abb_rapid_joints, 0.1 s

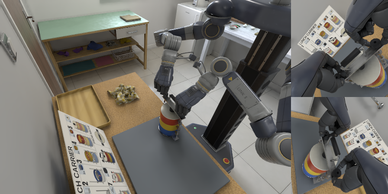R joints 55 68 -82 119 64 -72 16, 423 -106 209, 0 0 -100, 73 69 0, 11, tips 16 26 124, 15 60 126, 6 44 67, -10 42 59, -22 41 54. L joints 21 61 -76 116 31 -102 62, 425 21 209, 1 5 -100, -98 21 0, 0, tips 11 -34 124, 23 -47 124, 7 -45 69, -10 -41 63, -22 -41 56. Torso joints 579. Base. Camera 782 318 707, -37 -62 -69, -87 49 2
T_ROB_R: MoveAbsJ [55.3,67.9,-82.0,118.9,63.5,-71.7,16.2], vmax, fine, tool0;
T_ROB_R: g_MoveTo 11.1;
T_ROB_R: Set_thumb [16.1,26.0,124.4];
T_ROB_R: Set_index [15.5,60.3,125.6];
T_ROB_R: Set_middle [6.4,43.9,66.6];
T_ROB_R: Set_ring [-10.3,41.6,58.7];
T_ROB_R: Set_little [-21.7,40.6,53.8];
T_ROB_L: MoveAbsJ [21.3,61.5,-76.4,116.0,31.2,-101.9,62.2], vmax, fine, tool0;
T_ROB_L: g_MoveTo 0.0;
T_ROB_L: Set_thumb [11.5,-33.7,123.9];
T_ROB_L: Set_index [23.2,-47.3,124.4];
T_ROB_L: Set_middle [6.5,-45.0,69.3];
T_ROB_L: Set_ring [-9.7,-41.3,62.7];
T_ROB_L: Set_little [-21.9,-40.6,56.2];
Set_torso [578.8];
Set_base [0.0,0.0,0.0];

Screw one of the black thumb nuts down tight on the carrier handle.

T_ROB_R: MoveAbsJ [55.4,67.9,-82.0,118.8,63.6,-71.8,15.9], vmax, fine, tool0;
T_ROB_R: g_MoveTo 0.0;
T_ROB_R: Set_thumb [14.6,31.9,123.1];
T_ROB_R: Set_index [16.4,53.2,123.5];
T_ROB_R: Set_middle [6.3,43.8,66.4];
T_ROB_R: Set_ring [-10.6,41.8,58.4];
T_ROB_R: Set_little [-21.3,40.6,53.8];
T_ROB_L: MoveAbsJ [21.6,61.5,-76.4,115.9,31.1,-101.8,62.0], vmax, fine, tool0;
T_ROB_L: g_MoveTo 5.6;
T_ROB_L: Set_thumb [7.5,-27.8,123.9];
T_ROB_L: Set_index [24.2,-55.3,125.4];
T_ROB_L: Set_middle [6.5,-45.1,70.1];
T_ROB_L: Set_ring [-9.7,-41.3,62.9];
T_ROB_L: Set_little [-21.4,-40.6,55.3];
Set_base [0.1,0.0,0.0];
